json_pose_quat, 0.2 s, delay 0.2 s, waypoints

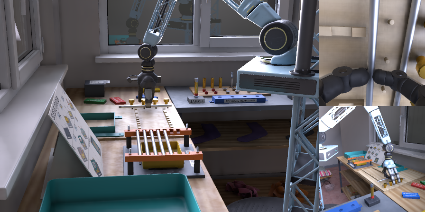R 678 -42 35, 3 -5 -100, 49 -87 5, 4, tips 0 -16 158, 30 102 173, 0 11 161, -30 104 172. Base. Camera -197 1828 627, 38 -88 -28, -92 -40 0
{"arm": {"position": [0.678, -0.042, 0.035], "rotation": [0.026, 0.966, 0.255, 0.008], "gripper": 0.004, "thumb": [0.000, -0.016, 0.158], "index": [0.030, 0.102, 0.173], "middle": [0.000, 0.011, 0.161], "ring": [-0.030, 0.104, 0.172]}, "base": [0.000, 0.000, 0.000]}

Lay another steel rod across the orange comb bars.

{"arm": {"position": [0.662, -0.018, 0.103], "rotation": [0.027, 0.966, 0.256, 0.007], "gripper": 0.000, "thumb": [0.000, -0.011, 0.155], "index": [0.030, 0.095, 0.176], "middle": [0.000, 0.002, 0.155], "ring": [-0.030, 0.097, 0.176]}, "base": [0.000, 0.000, 0.001]}
